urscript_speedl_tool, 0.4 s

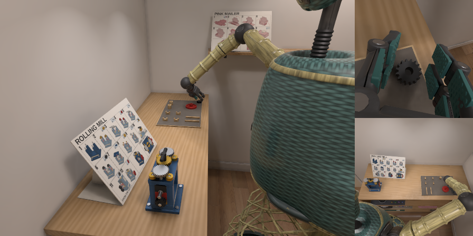R 171 567 1546, 48 66 57, 76 0 -64, 46. Base. Camera 624, -1 44 90, 100 1 0

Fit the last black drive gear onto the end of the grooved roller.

speedl(in_tool([-0.025, 0.002, 0.023, -0.04, 0.00, 0.03]), a=5)
rq_move(151)
set_base([0.000, 0.000, 0.000])
